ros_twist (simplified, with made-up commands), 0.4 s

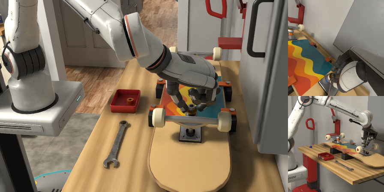R 642 -198 144, 6 22 -97, 91 39 15, 19, tips 21 46 176, 34 87 178, 8 87 178, -14 57 93, -31 57 83. Base. Camera 647 -903 573, -16 85 -50, 99 16 -4

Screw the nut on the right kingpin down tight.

twist: {linear: {x: 0.001, y: -0.003, z: 0.000}, angular: {x: 0.00, y: -0.31, z: 1.48}}
gripper: {position: 0.020}
thumb: {thumb_x: 0.000, thumb_y: 0.000, thumb_z: 0.000}
index: {index_x: 0.000, index_y: 0.000, index_z: 0.000}
middle: {middle_x: 0.000, middle_y: 0.000, middle_z: 0.000}
ring: {ring_x: 0.000, ring_y: 0.000, ring_z: 0.003}
little: {little_x: -0.001, little_y: -0.001, little_z: 0.003}
cmd_vel: {linear: {x: 0.000, y: 0.000}, angular: {z: 0.000}}
